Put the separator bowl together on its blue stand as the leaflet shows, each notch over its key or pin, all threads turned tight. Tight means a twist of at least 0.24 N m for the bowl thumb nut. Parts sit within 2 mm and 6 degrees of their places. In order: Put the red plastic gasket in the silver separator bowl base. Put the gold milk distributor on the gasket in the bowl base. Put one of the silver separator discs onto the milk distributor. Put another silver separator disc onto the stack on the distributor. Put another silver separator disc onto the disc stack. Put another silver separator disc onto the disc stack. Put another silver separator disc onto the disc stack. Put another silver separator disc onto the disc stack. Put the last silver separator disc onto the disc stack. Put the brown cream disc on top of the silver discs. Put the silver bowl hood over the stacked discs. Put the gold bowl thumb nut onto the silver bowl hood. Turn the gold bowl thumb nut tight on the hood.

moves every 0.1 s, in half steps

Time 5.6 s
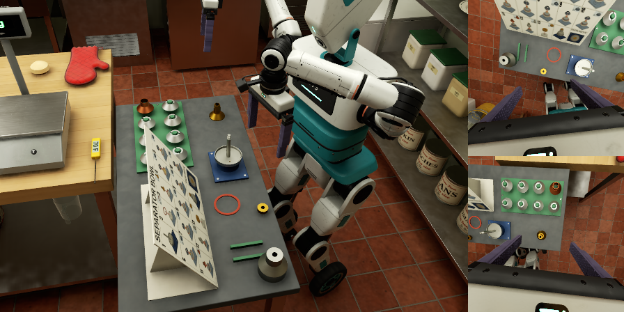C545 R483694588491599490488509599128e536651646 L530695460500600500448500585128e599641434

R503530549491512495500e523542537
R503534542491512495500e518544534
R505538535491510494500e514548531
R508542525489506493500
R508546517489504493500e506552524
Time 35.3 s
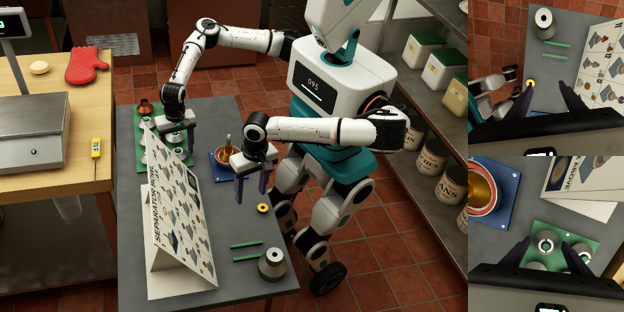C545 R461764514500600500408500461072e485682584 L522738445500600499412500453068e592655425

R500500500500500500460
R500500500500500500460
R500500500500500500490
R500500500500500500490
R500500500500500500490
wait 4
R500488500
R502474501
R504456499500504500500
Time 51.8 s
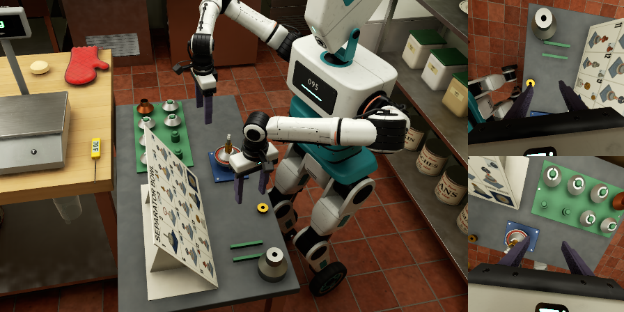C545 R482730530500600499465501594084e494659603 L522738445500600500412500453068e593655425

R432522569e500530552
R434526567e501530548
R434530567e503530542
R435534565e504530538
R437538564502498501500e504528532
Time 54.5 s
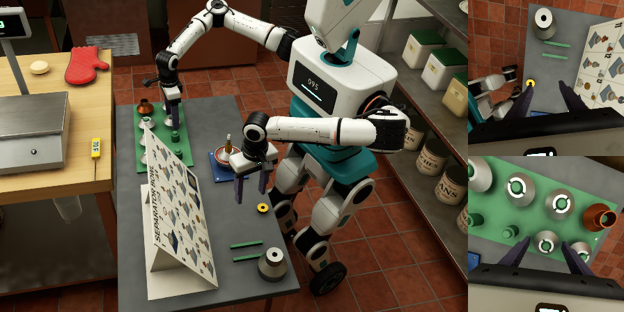C545 R452764560500600500464500593084e493682621 L522738445500600499412500453068e592655425

R500502500
hold
R500500500500500500460
R500500500500500500460
R500500500500500500460
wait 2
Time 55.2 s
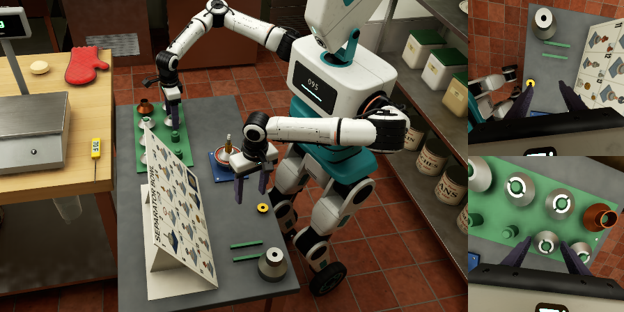C545 R452764560500600500464500593067e493681621 L522738445500600499412500453068e592655425

R500500500500500500460
R500500500500500500490
R500500500500500500490
R500500500500500500490
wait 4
R500488500
R500474500
R503456497500492500500
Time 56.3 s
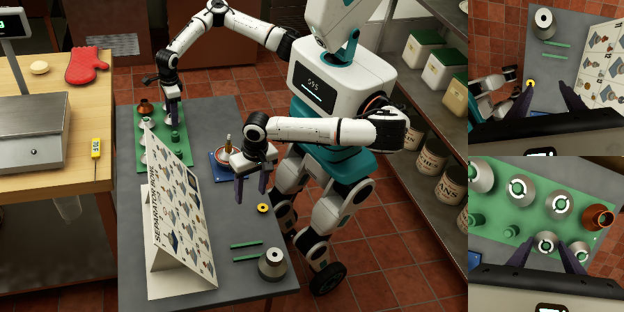C545 R452761560500600500464500593066e493681622 L522738445500600499412500453068e592655425

R508440492500482500500
R525434476500480500500
R542436460502480501500e498472483
R551444448502478499500e497466474
R557452443501478498500e495470472
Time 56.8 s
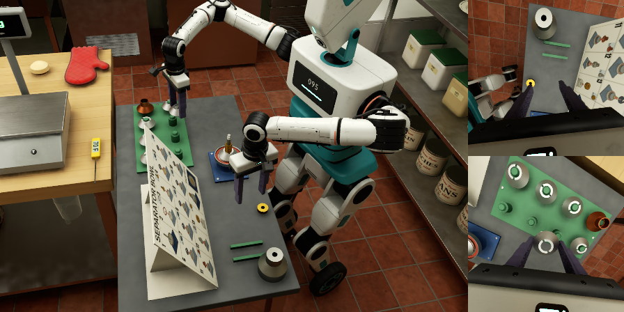C545 R460745552500600500447500585066e494674619 L522738445500600499412500453068e592655425

R560458440499478498500e496472470
R560460440500478500500
R560464438500478500500
R563466436498480499500
R563470436499480498500
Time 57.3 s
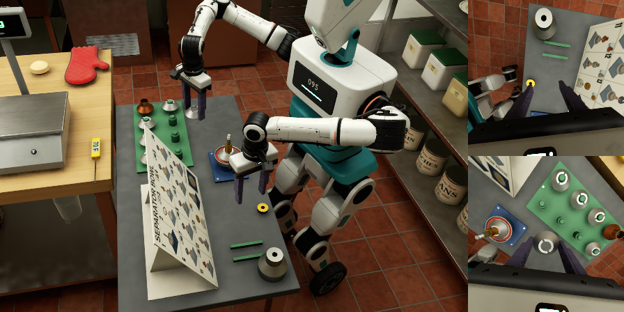C545 R477734535500600500431500572066e492667609 L522738445500600499412500453068e592655425

R563474436501478498500e498470446
R565478435501478498500
R566480433498478499500
R566486433498478499500
R565492435498480499500e505480435
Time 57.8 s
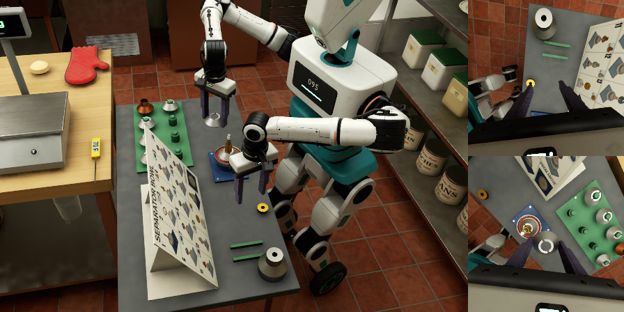C545 R495728517500600500417500556066e492660592 L522738445500600499412500453068e592655425

R557506443498480499500
R546516454500478500500
R526526472501478498500
R509526488499480498500
R502522499498484499500
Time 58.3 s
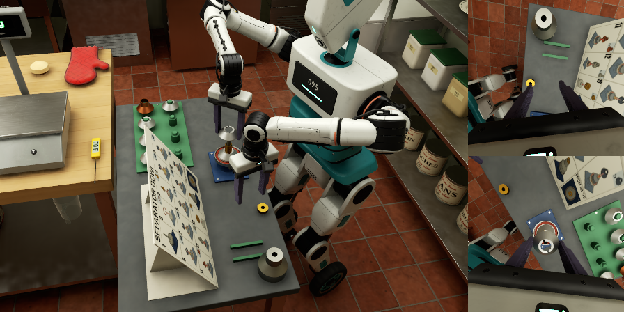C545 R506733507501600501407500538066e492661580 L522738445500600499412500453068e592655425

R500514500498488501500
R500508500500494500500
hold
hold
hold
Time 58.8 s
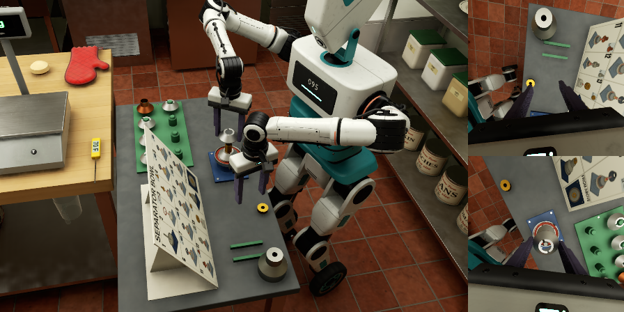C545 R506735507500600500406500533066e491662580 L522738445500600499412500453068e592655425

R500516500
R500532500
R500544500e495512497
R500548500e495514495
R500546500e493516494
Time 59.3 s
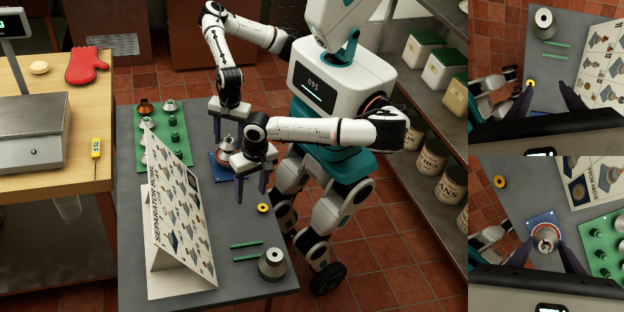C545 R506745507500600500406500533066e490665579 L522738445500600499412500453068e592655425

R500542500
R500536500
R500530500
R500524500
R500516500
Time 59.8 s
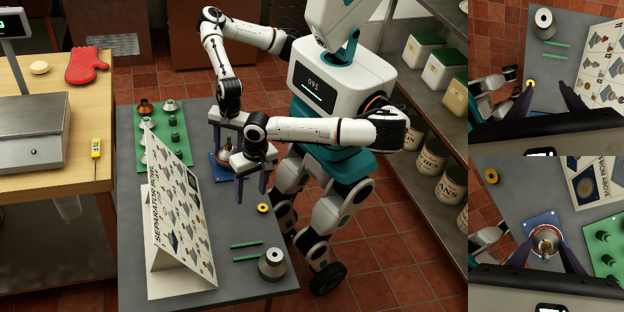C545 R506753507500600500406500533066e488669578 L522738445500600499412500453068e592655425

R500510500
R500506500
R500504500
hold
hold
R500502500500498500518
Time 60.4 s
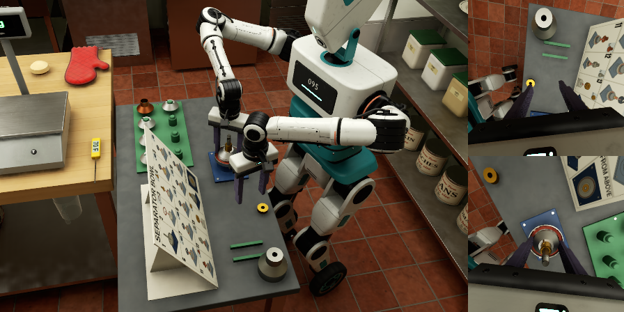C545 R506755507500600500406500533066e488670578 L522738445500600499412500453068e592655425

hold
hold
hold
hold
hold
R500492500
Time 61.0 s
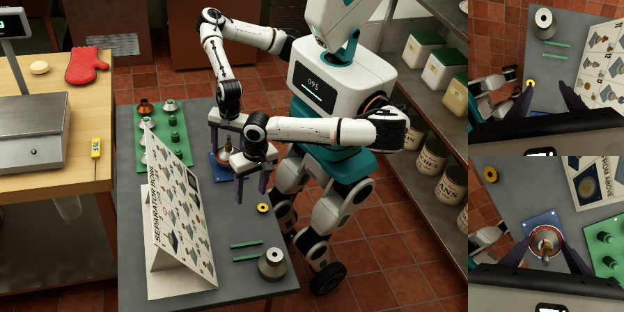C545 R506755507500600500405500532084e488670578 L522738445500600499412500453068e592655425

R500482500
R500464500
R500446500
R498426499e514464510
R498408501e518456511
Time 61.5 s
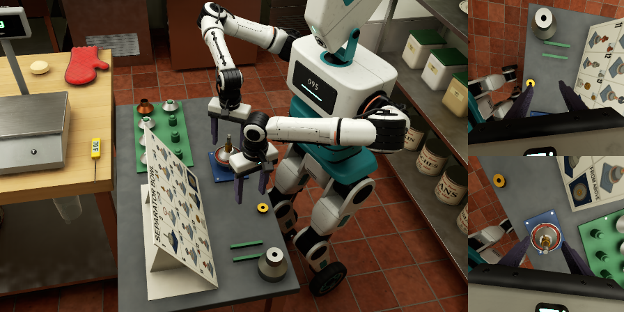C545 R505743507500600500405500532084e490665580 L522738445500600499412500453068e592655425

R487408519e514466525
R466428549e508482556
R448456571e502498577
R438478583500498500500e500512583
R435494586e502520583
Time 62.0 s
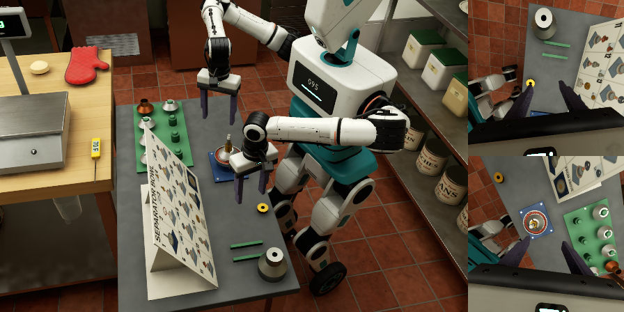C545 R495726521500600499405501531084e492661596 L521738445500600500412500453068e593655425

R435502588
R435508588
R435514586
R435516586e514528562
R435520586e517526559
